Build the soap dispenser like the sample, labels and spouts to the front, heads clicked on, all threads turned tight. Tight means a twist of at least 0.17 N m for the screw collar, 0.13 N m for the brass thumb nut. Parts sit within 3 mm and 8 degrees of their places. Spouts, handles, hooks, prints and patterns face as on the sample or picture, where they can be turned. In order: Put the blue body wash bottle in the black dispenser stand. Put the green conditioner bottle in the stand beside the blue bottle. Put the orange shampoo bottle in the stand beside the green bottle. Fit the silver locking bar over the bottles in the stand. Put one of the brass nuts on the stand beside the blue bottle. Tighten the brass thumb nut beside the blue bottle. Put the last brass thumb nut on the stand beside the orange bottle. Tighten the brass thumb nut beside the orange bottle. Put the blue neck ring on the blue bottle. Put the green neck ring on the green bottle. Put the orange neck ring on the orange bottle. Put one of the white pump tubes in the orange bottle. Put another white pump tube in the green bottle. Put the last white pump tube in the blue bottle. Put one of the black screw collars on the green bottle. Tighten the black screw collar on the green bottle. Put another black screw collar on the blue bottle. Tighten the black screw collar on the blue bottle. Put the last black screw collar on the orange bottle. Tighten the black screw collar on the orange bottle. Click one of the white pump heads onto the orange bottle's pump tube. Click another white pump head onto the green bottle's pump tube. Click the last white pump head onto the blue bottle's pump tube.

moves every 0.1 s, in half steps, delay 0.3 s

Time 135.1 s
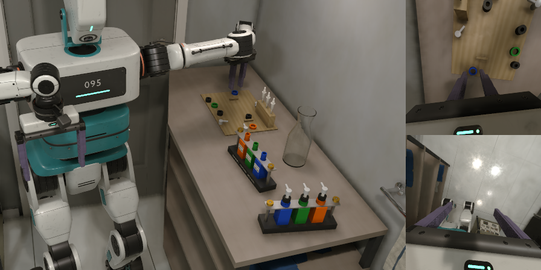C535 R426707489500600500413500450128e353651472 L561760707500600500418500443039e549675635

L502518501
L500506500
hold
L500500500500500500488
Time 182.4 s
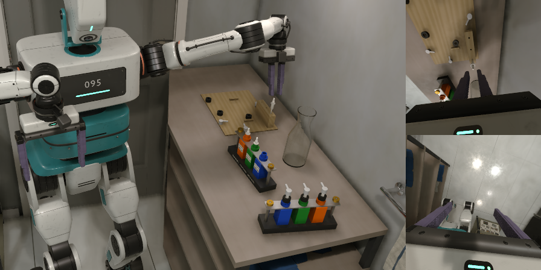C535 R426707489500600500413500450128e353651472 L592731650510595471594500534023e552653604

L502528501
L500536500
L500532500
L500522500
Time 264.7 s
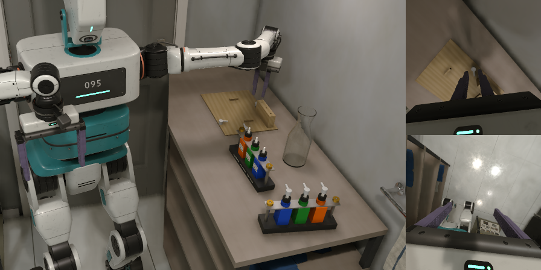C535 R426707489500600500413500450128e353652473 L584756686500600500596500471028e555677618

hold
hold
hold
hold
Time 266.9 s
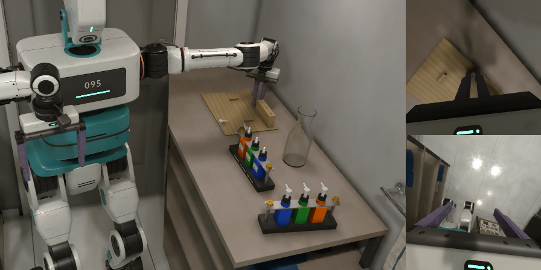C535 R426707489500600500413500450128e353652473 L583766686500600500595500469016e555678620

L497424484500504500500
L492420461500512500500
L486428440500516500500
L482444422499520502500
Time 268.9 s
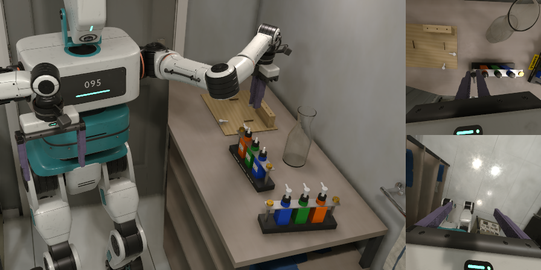C535 R426707489500600500413500450128e353651472 L566719605500600500546500411016e526662542

L497528484
L501526498
L500518500
L500508500
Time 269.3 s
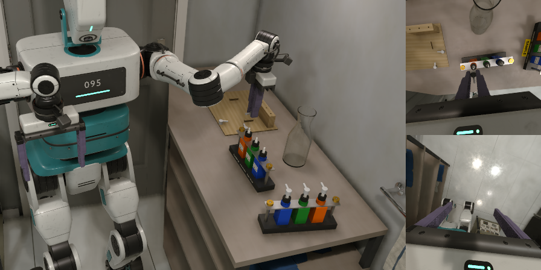C535 R426707489500600500413500450128e353651472 L564722595499600500537501407016e519665536

hold
hold
hold
hold
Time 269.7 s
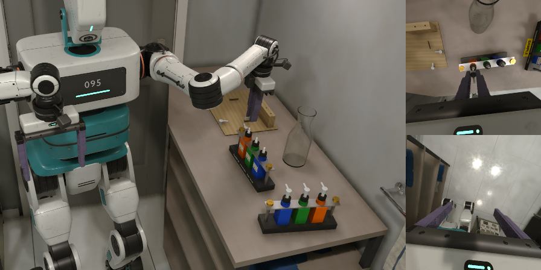C535 R426707489500600500413500450128e353651472 L564724595499600500537500407016e519666536

L499514502501500498500
L499530502501500496500
L499536502501502496500
L498536499501502496500
L498532499
L500526500
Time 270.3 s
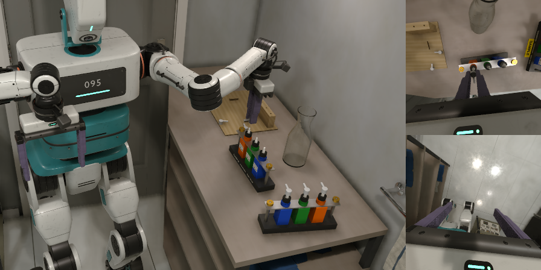C535 R426707489500600500413500450128e353651472 L564730595501600501536500407016e518669535

L500524500
L500530500
L499530502
hold
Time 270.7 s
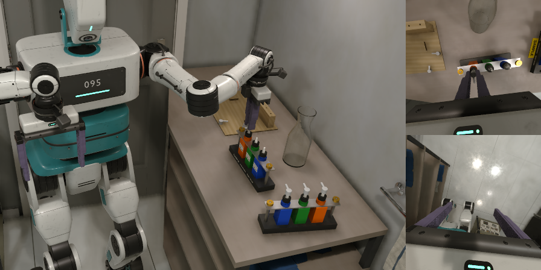C535 R425707489500600500413500450128e353651472 L564733595503600501536500407016e517672534

hold
L500528500
L500532500
hold
L500530500
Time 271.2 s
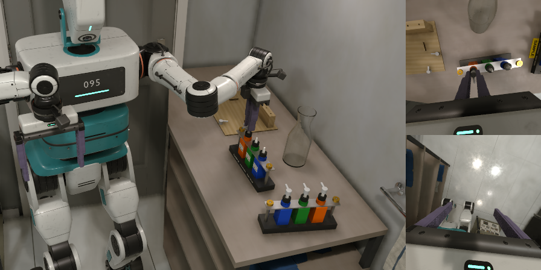C535 R425708489500600500413500450128e353651472 L564734595504600501536500407016e518672534

L499518502
L499506502
L500504500
hold
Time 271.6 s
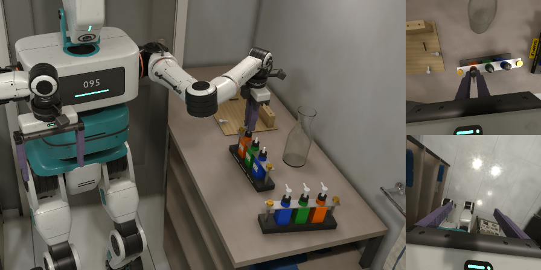C535 R426708489500600500413500450128e353652472 L564734595503600501536500407016e517672534

hold
hold
L499504502500500500511
hold
hold
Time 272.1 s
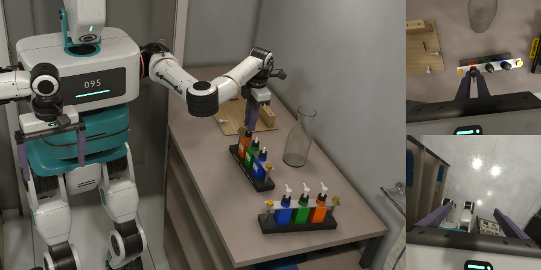C535 R426707489500600500413500450128e353651472 L564734595503600501536500407016e518672534

hold
L500498500
L500484500
L501472503500496500500
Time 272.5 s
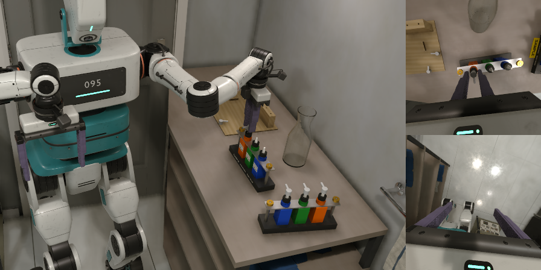C535 R426707489500600500413500450128e353651472 L564735595503600501536500407027e518672534

L502464524500478500500
L505466546499458502500
L507498566497440501500
L509534579497428501500
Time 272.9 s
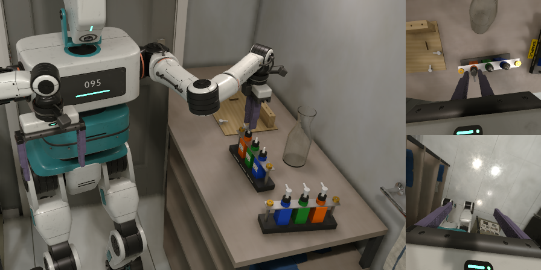C535 R426707489500600500413500450128e353651472 L564728599502600501547500412027e519669535

L510552584499422502500
L509554585500422500500
L509552585500422500500
L510552584500424500500
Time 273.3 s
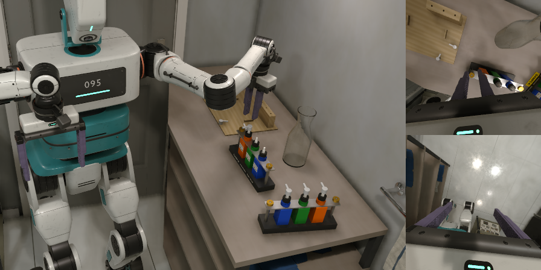C535 R426707489500600500413500450128e353651472 L566734614500600500583500444027e533672546

L509556579500428500500
L508558570500436500500
L506554544501458498500
L502546520501480498500
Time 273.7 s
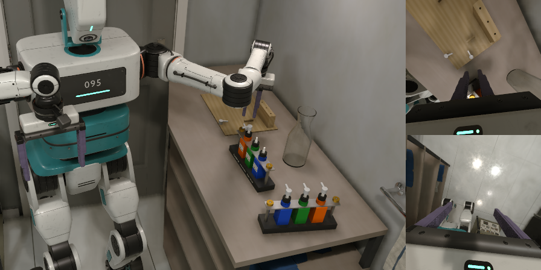C535 R426707489500600500413500450128e353651472 L568748634500600499600500505027e546677561

L501532504
L500518500
L500508500
L500502500
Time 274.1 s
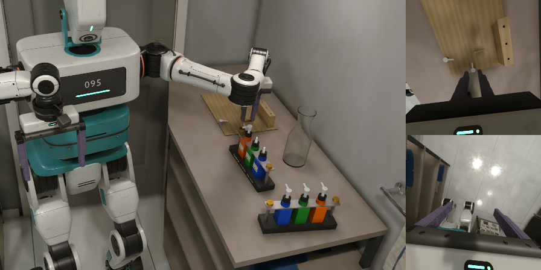C535 R426707489500600500413500450128e353651472 L568756639500600499598500520027e549681567

hold
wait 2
L500508500
L500518500502498501500
L500528500
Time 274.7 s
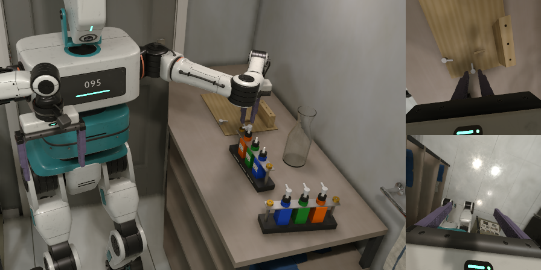C535 R426707489500600500413500450128e353651472 L568757639501600500598500519027e549681567

L499536497
L498532499e499522502
L500522500e501516504
L500510500
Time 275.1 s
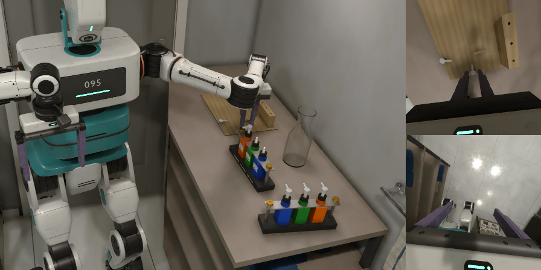C535 R426707489500600500413500450128e353651472 L568764638500600500598500520027e549684566

hold
hold
L500500500500500500483
hold
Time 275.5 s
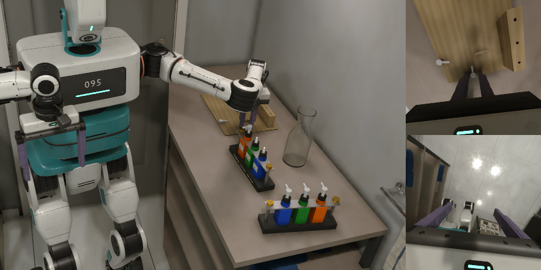C535 R426707489500600500413500450128e353651472 L568766638500600500598500520027e549686567

hold
hold
hold
hold
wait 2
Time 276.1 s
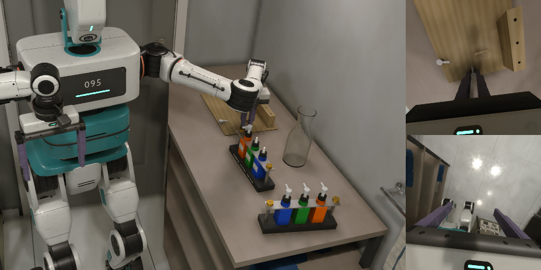C535 R426707489500600500413500450128e353651472 L568766638500600500598500520016e549686567

L500486500500500500490
L501468498
L501442492500494500500
L501420484500486500500
L500414464499470502500
L500420445499450502500
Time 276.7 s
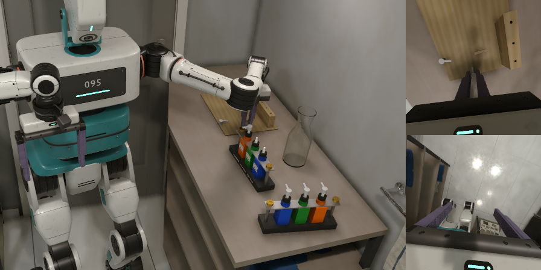C535 R426707489500600500413500450128e353651472 L568756637501600501597499523016e548683565

L502432427500436500500
L501442416500428500500
L500448411497424501500e452494443
L500452411497422501500
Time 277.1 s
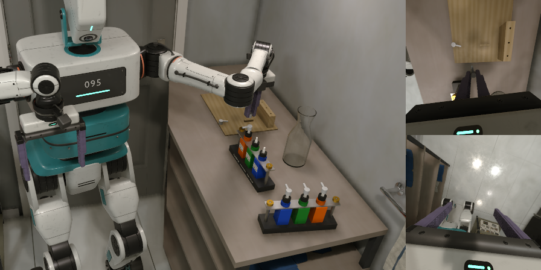C535 R426707489500600500413500450128e353651472 L569739624501600501580499560016e542676555

L500454413498422499500e446482452
L502452414498422499500e441464455
L502450414497422501500e441460461
L502454414499422502500e441462467
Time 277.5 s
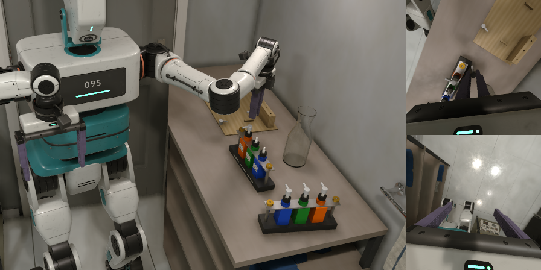C535 R426707489500600500413500450128e353651472 L569730607500600501540499592016e530673542

L501466416500424500500e448484472
L500482424498432499500e460506476
L501508454498458499500
L501526484498484499500
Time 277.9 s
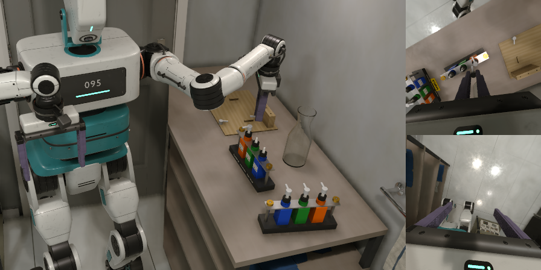C535 R426707489500600500413500450128e353651472 L569719585500600501476499597016e517667535

L501528498
L500520500
L500510500500500500500
hold
